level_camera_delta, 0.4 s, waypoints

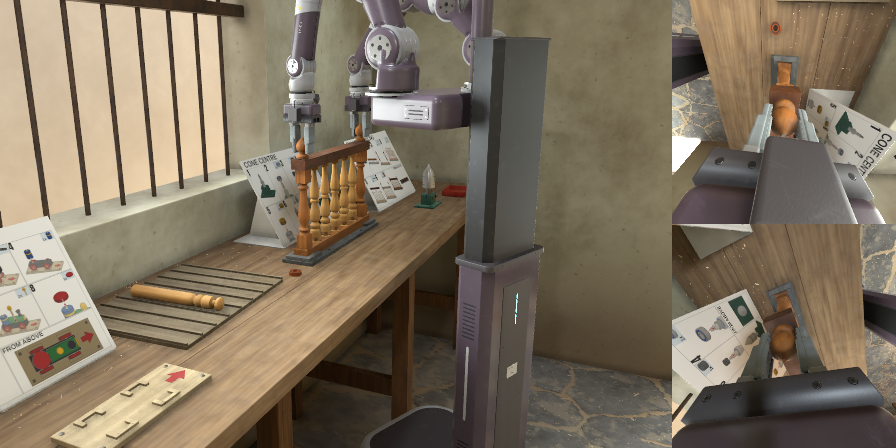R 80 232 2049, 2 100 0, 80 -1 -59, 34. L -95 232 1683, -1 100 0, -85 -1 53, 34. Base. Camera 1378, 0 26 97, 100 1 0

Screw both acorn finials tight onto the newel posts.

R499501500501608501494 L499500499499608500494 B500500500
